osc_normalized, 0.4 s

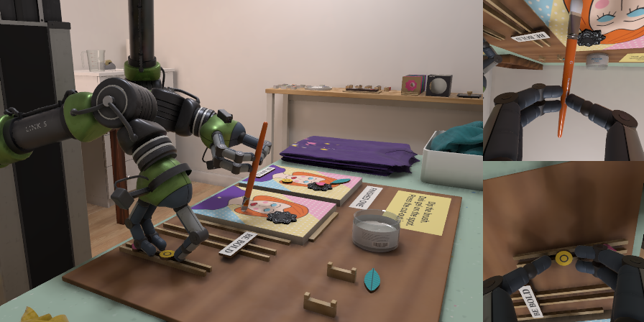R 418 -131 797, 0 0 -100, -100 7 0, 31, tips 0 -25 130, 12 23 131, -12 23 131. L 470 54 906, 86 -38 -34, 41 91 0, 4, tips 0 11 129, 12 -10 130, -12 -9 130. Base. Camera 807 -587 1101, -48 84 -25, 87 50 0

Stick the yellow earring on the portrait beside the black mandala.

[0.000, 0.000, 0.000, 0.000, 0.000, 0.000, 0.50, 0.000, 0.006, -0.001, 0.000, 0.000, 0.000, 0.000, 0.000, 0.000, 0.001, -0.003, 0.112, 0.000, 0.000, 0.000, 1.00, 0.000, 0.000, 0.000, 0.000, 0.000, 0.000, 0.000, 0.000, 0.000, 0.000, 0.000, 0.000]
